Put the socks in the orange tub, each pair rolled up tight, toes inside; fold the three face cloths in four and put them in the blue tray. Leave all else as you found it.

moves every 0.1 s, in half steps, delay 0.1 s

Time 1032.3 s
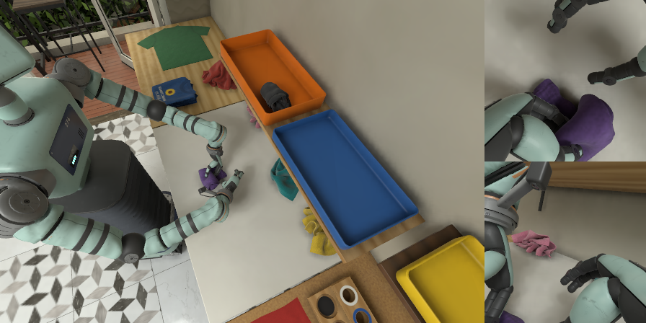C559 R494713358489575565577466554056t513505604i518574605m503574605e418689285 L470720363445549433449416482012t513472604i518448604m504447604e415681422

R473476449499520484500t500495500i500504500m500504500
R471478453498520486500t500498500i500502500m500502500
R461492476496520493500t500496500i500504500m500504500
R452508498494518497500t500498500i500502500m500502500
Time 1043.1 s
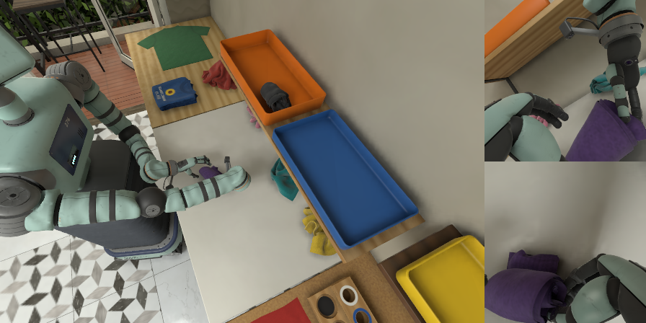C559 R479720356417553516555581521008t513527605i518548605m504548606e437663313 L465714367557582509433552447067t513500604i518421605m503421605e378706409

L510512491503498503500
L510512491503498503500e522490491
L507512493503498503500e523490498
L504510499e518494502
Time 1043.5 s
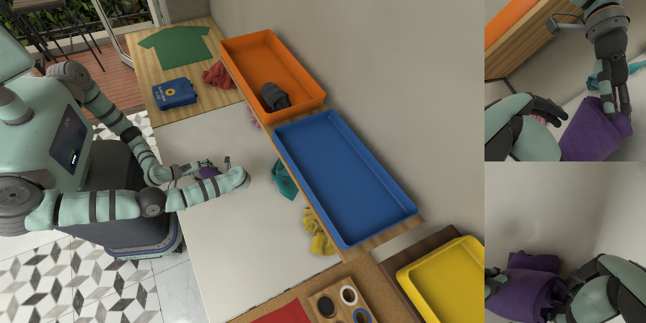C559 R479720356417553516555581521008t513527605i518548605m504548606e437663313 L467717365555583512433552447069t513502604i518420605m503420605e381705407

L503508500e515496505
L503506500500500500500e515494505
L500506500501498501500e514494503
L500506500t500499500i500501500m500501500e513494502
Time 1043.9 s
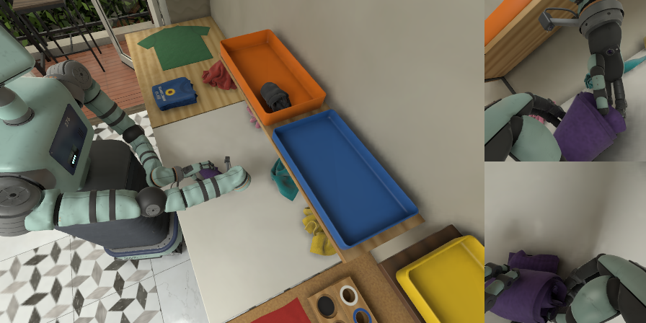C559 R479720356417553516555581521008t513527605i518548605m504548606e437663313 L468719365554583513433552447069t513502604i518420605m503420605e384703407

L501504499t500494501i499504501m500502501e510496502
L500500500t500497500i500503500m500503500
L499500501t500498500i500502500m500501500
L499500501t500494500i500504500m500502500
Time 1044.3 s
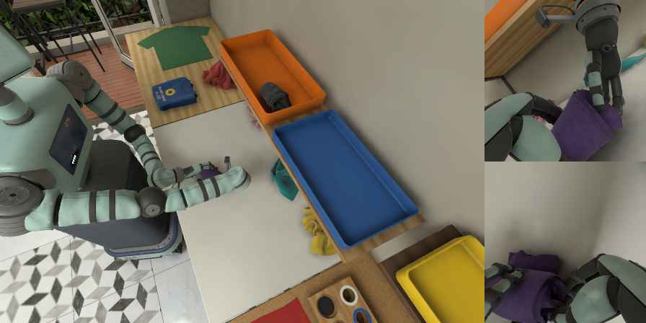C559 R479720356417553516555581521008t513527605i518548605m504548606e437663313 L469721365553583513433552447063t513498605i518423606m503422605e386703408

L499500501t500497500i500503500m500504500
L500500503499500501500t500497500m500502500
Lt500492500i500505500m500504500
L499498501t500497500i500504500m500504500
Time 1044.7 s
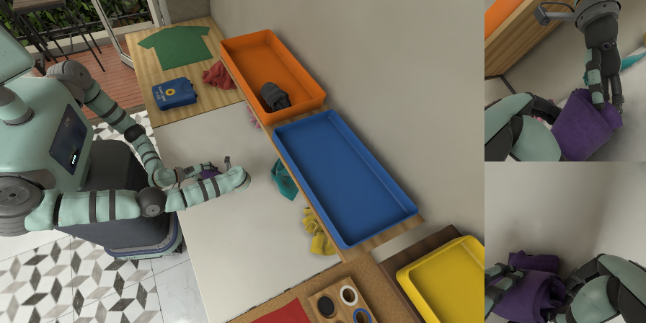C559 R479720356417553516555581521008t513527605i518548605m504548606e437663313 L469721365553584513432551446057t513495605i518426605m503425605e386703408

L499500501t500497500i500504500m500505500
Lt500497500i500504500m500505500
Li500505500m500505500
L499500501499500501500t500499500i500501500m500501500
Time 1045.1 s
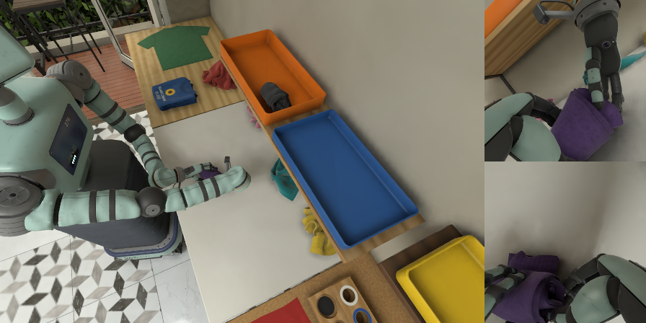C559 R479720356417553516555581521008t513527605i518548605m504548606e437663313 L469722365553584513432551446047t513490605i518431605m503430605e386703408

L499500501500500500500t500493499i500505499m500503499
Lt501486498i500509499m500505499
L500498500501500499500t501483497i500511498m500506499
L501500501t501486497i500511498m500507499
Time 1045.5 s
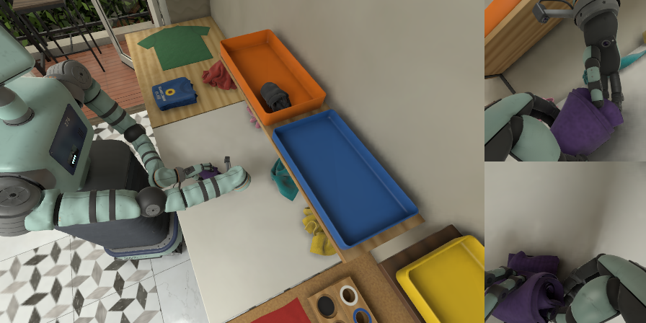C559 R479720356417553516555581521008t513527605i518548605m504548606e437663313 L469722366553584513433551446032t513481604i518437605m503435604e386703408

L499500501501500499500t501489498i500509499m500507500
L499498501i499508499m500506500
L499498501500500497500t501492499i499508499m500505500
L500500500t501491498i499509498m500505499
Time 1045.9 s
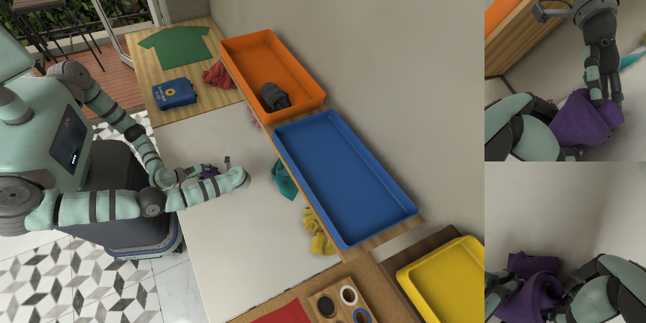C559 R479720356417553516555581521008t513527605i518548605m504548606e437663313 L469723366554583514433552447018t513473603i518443604m503442604e386703408

L500500500501500499500i500510498m500505499
Lt501490497i500510498m500505499
L500500503501500499500i500510498
Li500510498m500505499
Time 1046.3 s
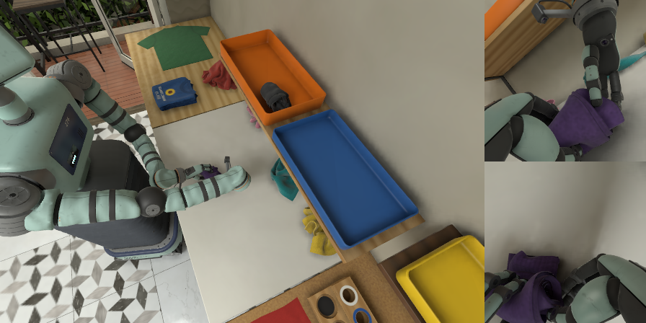C559 R479720356417553516555581521008t513527605i518548605m504548606e437663313 L470723366554583514433553447016t513472603i518444605m503444604e386703408

L499500501501500499500t501489497
Li499511497
Lm500505499
Lt501488496
Lm501506498
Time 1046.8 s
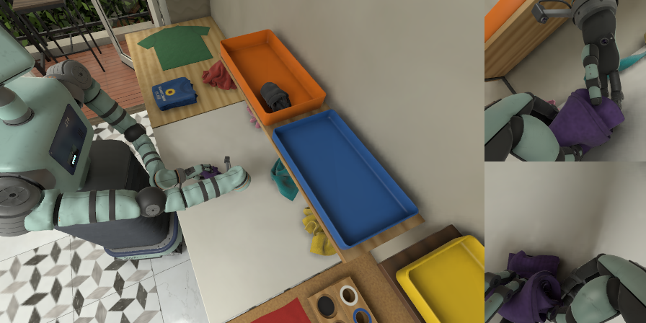C559 R479720356417553516555581521008t513527605i518548605m504548606e437663313 L470723366555582515434554448015t512472603i517445605m503445605e386703408

Li500511497
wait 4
R494494500i499500500m500502500
R493492498t500497500i500506500m500507500
Rt500500499i500503500m500504500
R494494500t500494500i500508500m500508500 L500498500
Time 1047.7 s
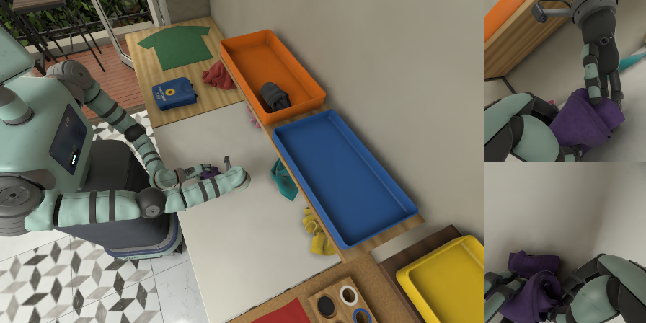C559 R479719356417553516555581521010t513527605i518550606m504550605e436664313 L470723366555582515434554448014t513472603i518445605m504445605e386703408

R496492498t500499500i500503500m500502500
R511490485t500494500i500508500m500506500
R522490474t500498500i500504500m500501500e522422539
R514492479t500494500i500506500m500506500e518430538 L499498501
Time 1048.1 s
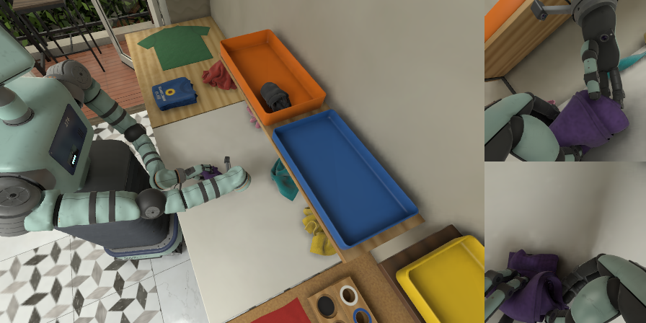C559 R480719354416553516555581521020t512523605i518557606m504556605e437662313 L470723366555582515434554448014t512472603i518446605m504445605e386703408

R499494493i500503500e505472517
Ri500501500
hold
hold
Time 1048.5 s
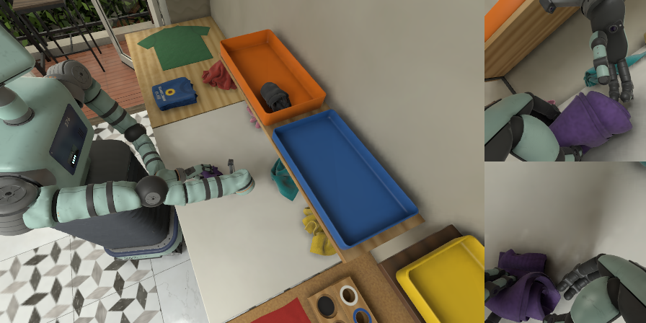C559 R482718352416552516555581521031t512518605i518562606m504561605e439653318 L470723366555582515434554448014t512472603i518446605m504445605e386703408

hold
hold
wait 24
R496492493502498496500t500498500i500501500m500502500e488558454
R498486480503498489500t500496500i500504500m500504500e482590421
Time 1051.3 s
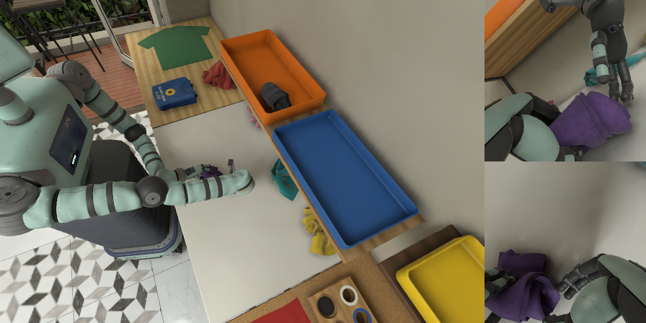C559 R483718352417553516555581522031t512517605i518561606m504561606e439653318 L470723366555582515434554448014t512472603i518446605m504445605e386703408

R500482467504498483500t500499500i500501500m500501500e481568428
R497480467504498483500
R497480470505498482500t501500500i500499500m500499500 L498490504497502503500
R497478470504496478500 L501474510491504511500t502487496
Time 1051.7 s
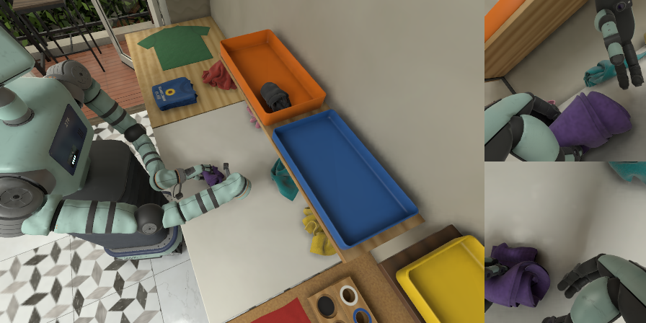C559 R483715345424563516564573524035t512516605i518563606m504563606e435669302 L470723366555582515434554448014t512472603i518446605m504445605e386703409

R496474469504498475500t500499500i500501500m500501500 L502462514485504516500
R494472467503498473500t500499500 L502458514485504519500
R493472469503498473500t500498500i500502500m500502500 L502450517486504518500i499511497e508496503
R493474469504498472500 L502436523486504518500e513494499
